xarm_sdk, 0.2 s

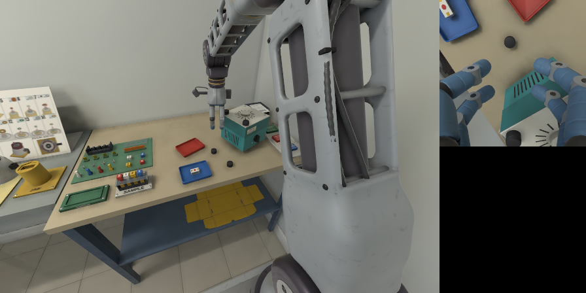R 878 -20 163, 1 0 -100, 95 -32 0, 49, tips 18 -33 147, 18 33 146, -18 32 146, -18 -32 146. Base. Head -19 39. Camera 321 162 503, 74 -26 -63, -33 -94 0
arm.set_servo_cartesian([878.1, -20.0, 162.7, 179.7, -0.2, 71.6])
arm.set_gripper_position(332)
arm.move_thumb(18.2, -32.7, 146.6)
arm.move_index(18.4, 32.5, 146.4)
arm.move_middle(-18.4, 31.7, 146.2)
arm.move_ring(-18.4, -32.0, 146.3)
base.move(0.0, 0.0, 0.0)
head.move(-19.1, 38.8)

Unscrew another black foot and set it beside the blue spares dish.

arm.set_servo_cartesian([881.0, -21.6, 190.7, 180.2, -0.1, 45.1])
arm.move_thumb(18.2, -33.0, 146.7)
arm.move_index(18.4, 32.7, 146.4)
arm.move_middle(-18.4, 31.9, 146.3)
arm.move_ring(-18.4, -31.9, 146.4)
